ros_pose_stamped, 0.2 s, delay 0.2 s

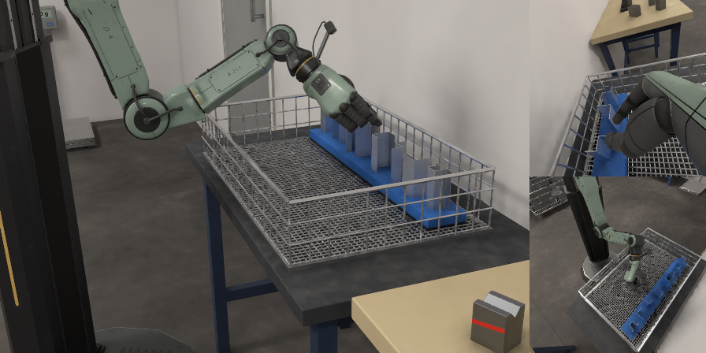R 678 114 205, 68 35 -65, 29 -94 -19, 7, tips 20 38 148, 21 75 150, 8 52 87, -13 49 79. Base. Camera 709 -1371 644, -17 92 -36, 98 17 -4
pose: {position: {x: 0.6777, y: 0.1137, z: 0.2054}, orientation: {x: -0.904, y: -0.097, z: -0.390, w: 0.150}}
gripper: {position: 0.0065}
thumb: {thumb_x: 0.0199, thumb_y: 0.0376, thumb_z: 0.1483}
index: {index_x: 0.0209, index_y: 0.0747, index_z: 0.1498}
middle: {middle_x: 0.0081, middle_y: 0.0517, middle_z: 0.0866}
ring: {ring_x: -0.0133, ring_y: 0.0486, ring_z: 0.0793}
base: {forward: 0.0000, left: 0.0000, turn_left: 0.000}

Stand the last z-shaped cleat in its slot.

pose: {position: {x: 0.6423, y: 0.1075, z: 0.2457}, orientation: {x: -0.904, y: -0.097, z: -0.389, w: 0.150}}
thumb: {thumb_x: 0.0199, thumb_y: 0.0374, thumb_z: 0.1483}
index: {index_x: 0.0208, index_y: 0.0748, index_z: 0.1497}
middle: {middle_x: 0.0081, middle_y: 0.0521, middle_z: 0.0891}
ring: {ring_x: -0.0134, ring_y: 0.0488, ring_z: 0.0787}
base: {forward: 0.0002, left: 0.0000, turn_left: 0.000}
